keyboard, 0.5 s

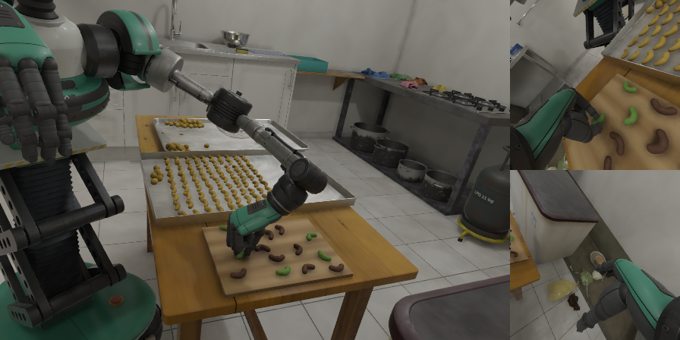R -233 153 373, 0 100 0, 77 0 -64, 96, tips 15 -12 123, 21 106 124, 4 106 125, -13 107 122, -28 104 102. L 34 464 600, 0 100 1, 99 0 10, 0, tips 15 -36 124, 16 -58 127, 6 -43 71, -10 -40 63, -21 -39 57. Base. Camera 490, 5 41 91, 99 -13 0

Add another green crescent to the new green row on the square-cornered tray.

L> r22 middle 0 0 -4 ring 0 -1 -2 little -1 -1 -3
